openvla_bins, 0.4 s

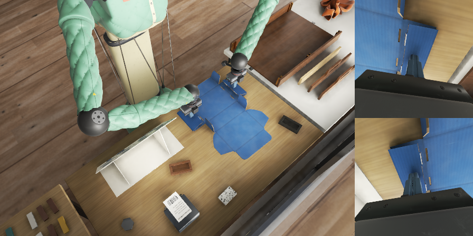R 75 -19 1504, 5 49 87, 80 -54 26, 0. L 329 -191 1585, 5 50 87, 80 -54 26, 0. Base. Camera 1333, -5 -50 -87

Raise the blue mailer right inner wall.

129 116 112 128 128 128 12 166 91 124 128 128 128 0 128 128 128
